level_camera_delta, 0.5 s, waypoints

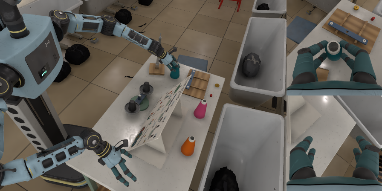R -37 811 319, 61 77 -18, 18 -36 -92, 106, tips 18 -61 131, 19 61 131, -19 61 131, -19 -61 131. L 243 843 1027, 70 71 11, 15 0 -99, 27, tips 19 20 131, 19 -23 131, -19 -26 131, -19 25 131. Base. Camera 942, 2 74 67, 100 -3 0

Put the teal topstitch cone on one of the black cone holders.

R500500500i500500500m500500500 L499466500500500500485t500488496i500519493m500520494r500481494 B500500500
